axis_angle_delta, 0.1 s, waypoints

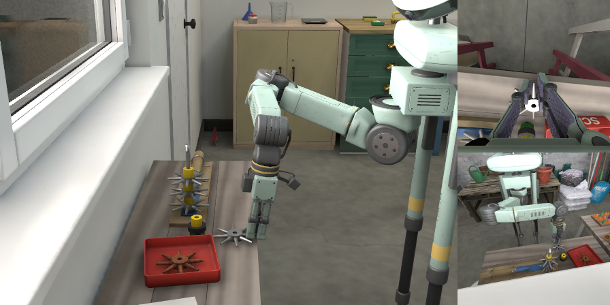R 568 247 22, 12 2 -99, -19 98 0, 13. Base. Camera 521 1411 644, 9 -93 -35, -100 -9 0

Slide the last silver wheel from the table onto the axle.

position: 0.0 0.0 0.0; rotation: 0.03 0.02 -1.00 0.5; gripper: 0.0
base: 0.0 0.1 0.0
